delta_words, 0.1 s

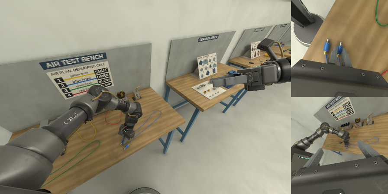R 246 189 296, -85 44 30, 49 41 77, 110. L -159 715 325, -32 88 -34, -72 0 69, 13. Base. Camera 736, 0 66 75, 100 0 0

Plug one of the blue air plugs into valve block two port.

R right 0 L left 6 up 37 away 11 cw 4 close 13 B500500500
